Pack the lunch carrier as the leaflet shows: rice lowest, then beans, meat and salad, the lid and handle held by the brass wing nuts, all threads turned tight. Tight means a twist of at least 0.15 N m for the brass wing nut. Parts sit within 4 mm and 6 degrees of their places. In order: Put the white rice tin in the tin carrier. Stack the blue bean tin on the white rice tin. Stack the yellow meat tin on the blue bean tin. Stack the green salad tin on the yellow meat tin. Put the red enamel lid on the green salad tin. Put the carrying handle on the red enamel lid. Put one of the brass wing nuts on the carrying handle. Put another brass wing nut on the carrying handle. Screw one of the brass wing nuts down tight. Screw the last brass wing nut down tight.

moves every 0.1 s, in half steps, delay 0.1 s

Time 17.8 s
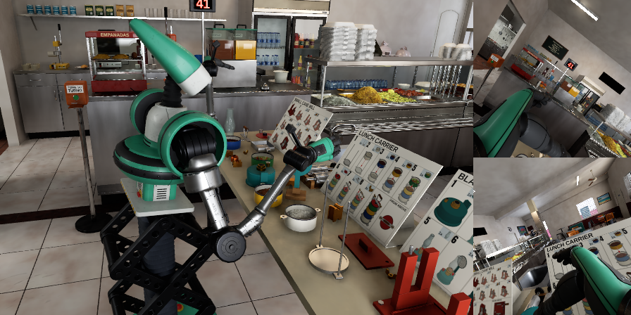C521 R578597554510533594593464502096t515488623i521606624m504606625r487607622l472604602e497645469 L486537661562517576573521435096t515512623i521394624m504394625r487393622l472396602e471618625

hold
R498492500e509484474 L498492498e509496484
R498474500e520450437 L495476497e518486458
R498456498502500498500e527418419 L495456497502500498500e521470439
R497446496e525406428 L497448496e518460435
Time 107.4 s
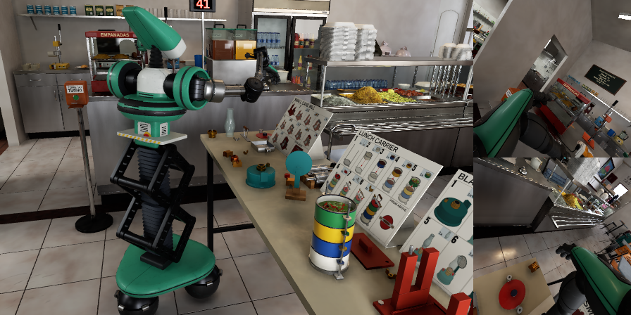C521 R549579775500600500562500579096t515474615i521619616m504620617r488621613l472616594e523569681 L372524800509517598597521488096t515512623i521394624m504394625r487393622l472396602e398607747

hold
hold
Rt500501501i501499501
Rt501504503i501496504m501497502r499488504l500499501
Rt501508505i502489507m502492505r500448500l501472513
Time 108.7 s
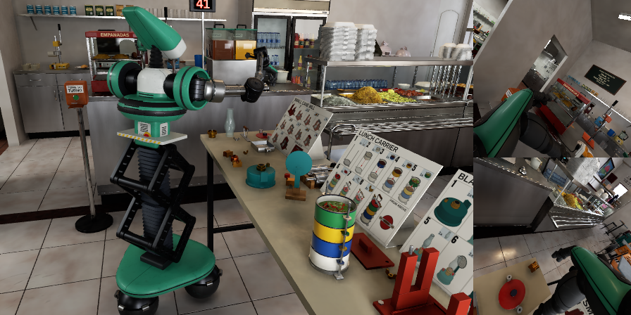C521 R549579775500600500562500579096t515488623i523606624m506606625r490540568l479539561e523569681 L372524800509517598597521488096t515512623i521394624m504394625r487393622l472396602e398607747

hold
R500506500t500510502i500491502m500495500
R500522498t500516502i500485502m500489500
R498544498502500498500t500516501i500485501m500488500
R498564498507500495500t500511500i500490500m500488500
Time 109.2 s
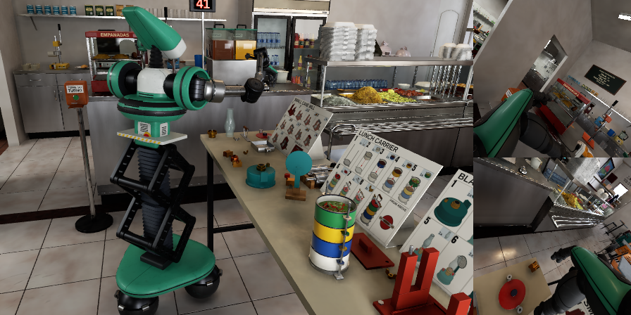C521 R549581775500600500562500579089t515496625i523598626m506601625r490540566l479539560e523570680 L372524800509517598597521488096t515512623i521394624m504394625r487393622l472396602e398607747

R497582496513500491500t500509500i500491500m500488500
R497600494520500486500t500512500i500490500m500488500
R495612493522500486500t500506500i500490500m500488500
R495616495t500503500i500497500m500495500
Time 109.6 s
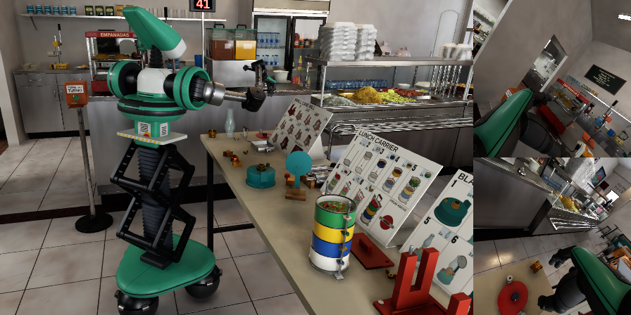C521 R549597775506599508561490578059t515511625i523584626m506586625r490540566l479539560e525581672 L372524800509517598597521488096t515512623i521394624m504394625r487393622l472396602e398607747

R496614499498500502500t500502500i500496500m500495500e494534481
R498614502484500511500m500497500
R499606504478500514500t500503500m500497500
R498594502482498514500t500503499i500497499m500498499
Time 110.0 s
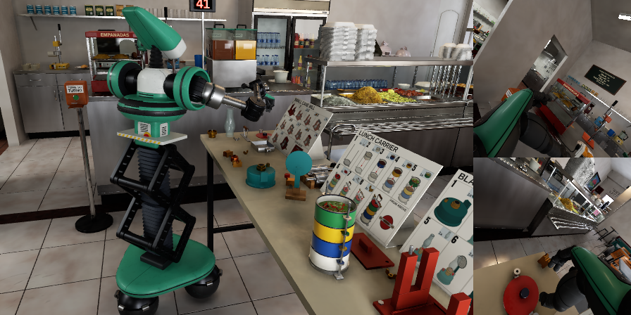C521 R548621774507599509561489578048t515515625i523578626m506578626r490540566l479539560e524590666 L372524800509517598597521488096t515512623i521394624m504394625r487393622l472396602e398607747

R500574500489500508500t500501500i500499500m500499500
R500554498t500501500
R500532498498500500500
hold
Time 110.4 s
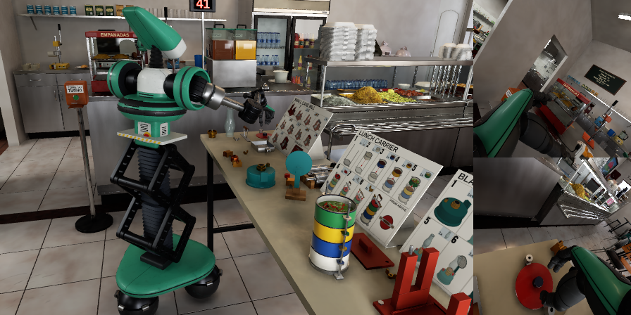C521 R548637774500600500562500579044t515517625i523576626m506576625r490540566l479539560e521594670 L372524800509517598597521488096t515512623i521394624m504394625r487393622l472396602e398607747

hold
hold
R500500500
hold
R502514502
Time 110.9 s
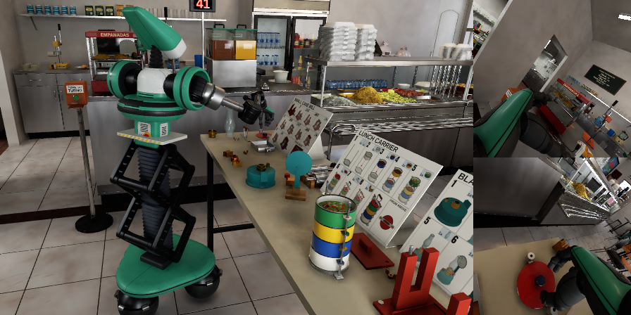C521 R548639774500600500561500579044t515517625i523576626m506576625r490540566l479539560e521594670 L372524800509517598597521488096t515512623i521394624m504394625r487393622l472396602e398607747

R505526503
R505536505
R507534503
R504530501
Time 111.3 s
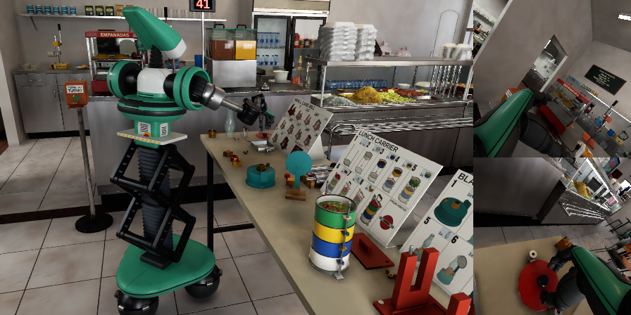C521 R548645775500600500561500579044t515517625i523576626m506576625r490540566l479539560e520596671 L372524800509517598597521488096t515512623i521394624m504394625r487393622l472396602e398607747

R500526500t500502500i500497500m500497500
R500524500t500505500i500494500m500495500
R500522500i500494500m500495500
R500512500t500505500i500493500m500495500
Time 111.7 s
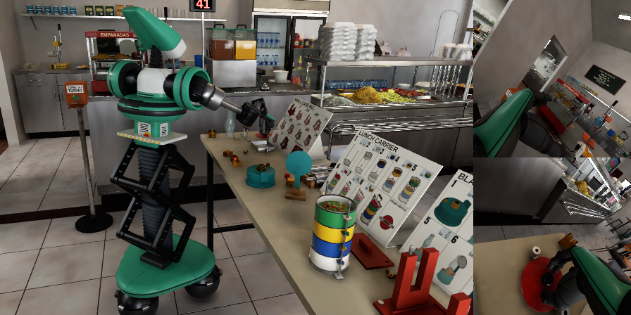C521 R549650775500600500561500579037t515520625i523572626m506573625r490540566l479539560e518597672 L372524800509517598597521488096t515512623i521394624m504394625r487393622l472396602e398607747

R500504500t500505500i500493500m500495500
Rt500505500i500493500m500495500
Rt499505500m500495500
Rt499505500i500500499m500495500
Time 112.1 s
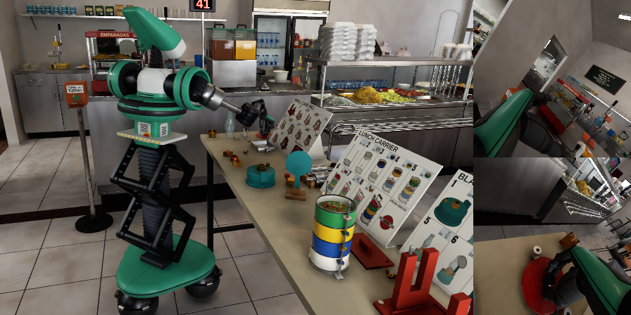C521 R549651775500600500561500579024t516526625i523564626m506567626r490540566l479539560e518598672 L372524800509517598597521488096t515512623i521394624m504394625r487393622l472396602e398607747

Rt500505500m500495500
Rt500502499i500497499m500499499
Rt501507498i500494499m500496498r500500499l500500499
Rt501513496i499492498m500494497r500500497l500500497
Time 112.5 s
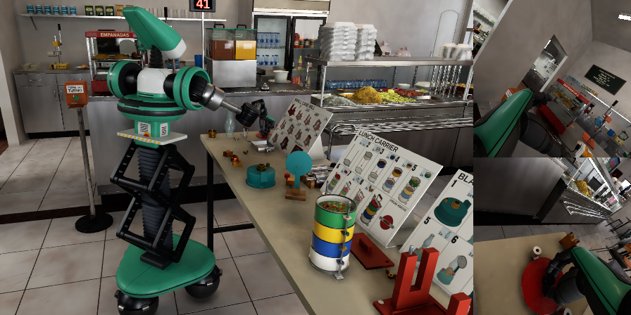C521 R549651775500600500561500579021t515528625i524563625m506564626r490540566l479539560e518598672 L372524800509517598597521488096t515512623i521394624m504394625r487393622l472396602e398607747

Ri499494499l501500497
Ri499494499r500500497
Rr500500497l501501497
R500496500
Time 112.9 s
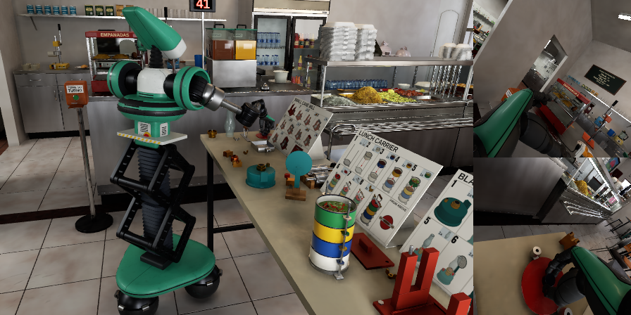C521 R549651775500600500561500579019t515529624i524562626m506563625r490540563l479539557e518598672 L372524800509517598597521488096t515512623i521394624m504394625r487393622l472396602e398607747

R500484500r500500497l500500498
R500466500i499494498r500501497l500500498
R498446498500498500500e515478493
R495434495500496500500
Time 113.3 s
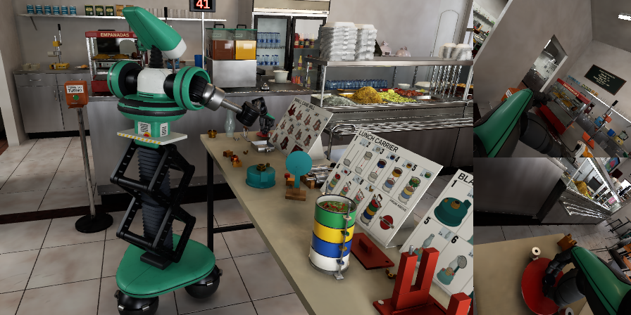C521 R549647775500600500561500579019t515529624i524562626m506564625r490540559l479539553e519597672 L373524800509517598597521488096t515512623i521394624m504394625r487393622l472396602e398607747

R494420489500492500500t501514497i499493498m500493498r500501498l500501498
R491410483500488500500t502515495i499492497m500493497
R487402474500480500500t502517495i499491497m499492497
R481402465500474500500r499501499l500501499
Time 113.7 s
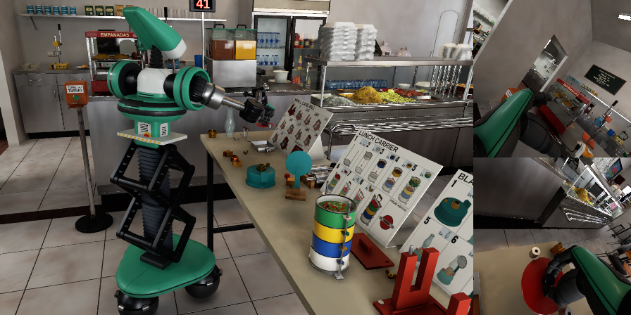C521 R547631772500600500556500583018t515529624i524561625m507563625r490541557l479540551e522592668 L372524800509517598597521488096t515512623i521394624m504394625r487393622l472396602e398607748

R477406456500470500500
R476410448498466498500r499501499
R476414439498462498500
R479416433500460500500e519462439
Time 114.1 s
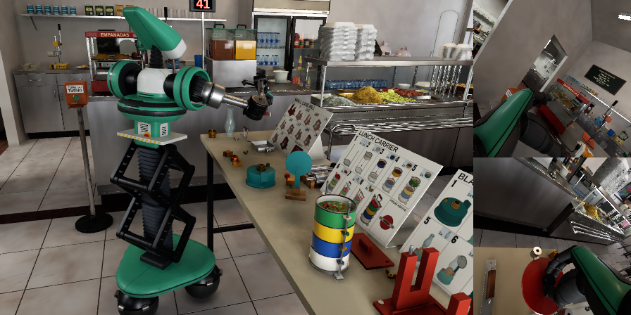C521 R543612763502600500536499593018t515529624i524561625m505563625r490542556l478541551e527586660 L372524800509517598597521488096t515512623i521394624m504394625r487393622l472396602e398607748

R491420431500458500500
R508420433500458500500
R537428450498460500500
R566434475498462500500
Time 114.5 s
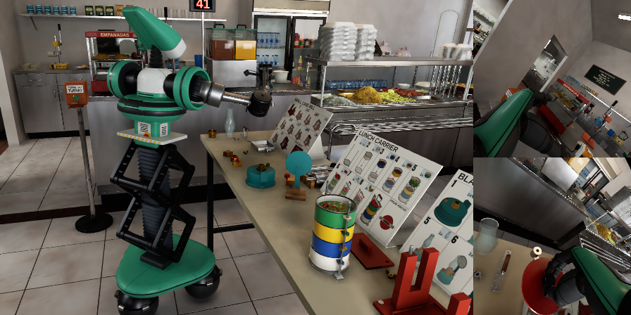C521 R543595749503600501508499600018t515529624i525561625m505563625r490542556l478541551e530579648 L372524800509517598597521488096t515512623i521394624m504394625r487393622l472396602e398607747

R586442500498466500500
R590448515500470500500
R581448517500476500500
R566446514500482500500
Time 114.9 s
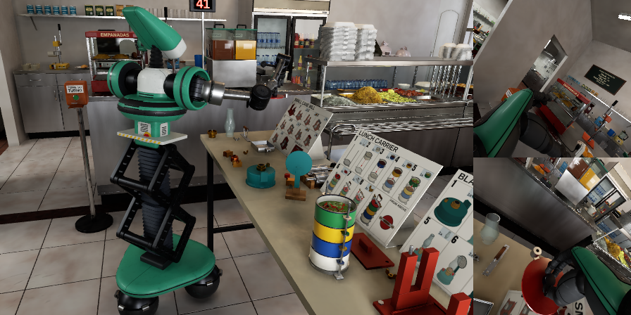C521 R560584750502600501485499599018t515529624i525561625m505563625r490542556l478541551e530574658 L373524800509517598597521488096t515512623i521394624m504394625r487393622l472396602e398607747

R546452505500490498500
R529460501
R516476497500500498500
hold
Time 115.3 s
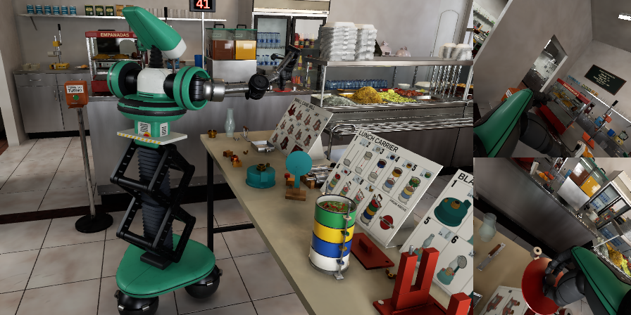C521 R569575751502600501478499598018t515529624i525561625m505563625r490542556l478541551e528564670 L372524800509517598597521488096t515512623i521394624m504394625r487393622l472396602e398607747

hold
hold
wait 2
Ri497491497r500501500 B497497494
B492492483
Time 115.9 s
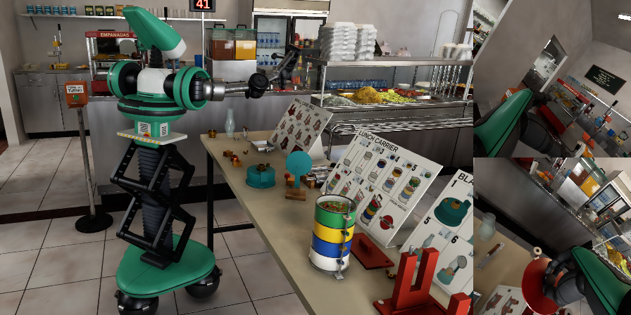C521 R569575751502600501479499598018t515529624i524561625m505563625r490542556l478541551e528562671 L372524800509517598597521488096t515512623i521394624m504394625r487393622l472396602e398607747

B485485470
B478478457
B472473447
B468469438
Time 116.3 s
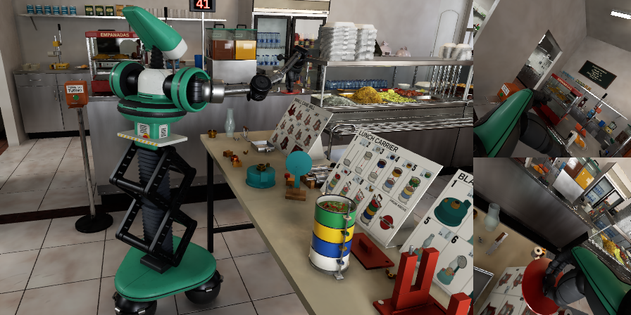C521 R579575726503600500488500599018t515529624i523561625m505563625r490543556l478541551e530562654 L388525795518517597595521478096t515512623i521394624m504394625r487393622l472396602e406607740

B466467433
B464466429
B463466429
B465467432
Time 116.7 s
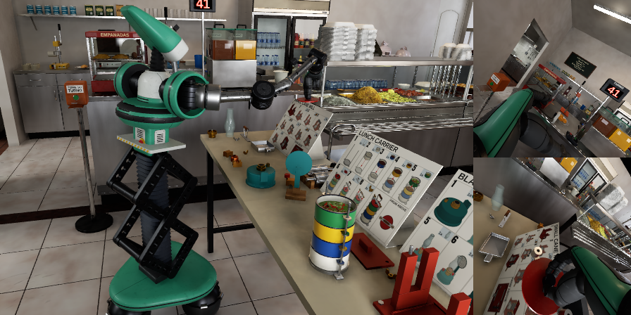C521 R592575672502600500507500600018t515529624i523561625m505563625r490543556l478541551e529562613 L418524775537517592589521460096t515512623i521394624m504394625r487393622l472396602e424607721

B468469438
B472473445
B477478455
B484484467
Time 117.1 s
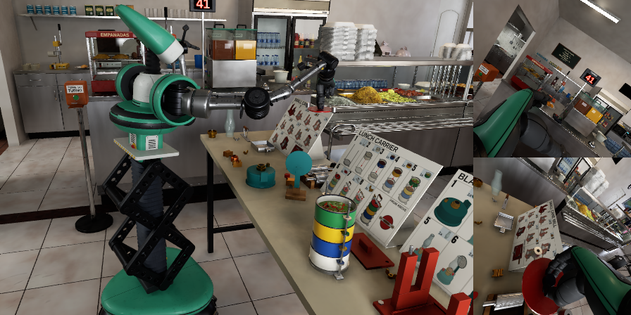C521 R593575622503600500525499597018t515529624i523561625m505563625r490543556l478541551e522562573 L440524753552517584581521446096t515512623i521394624m504394625r487393622l472396602e437607698

B491491481
B497495491
B499492488
B499483475
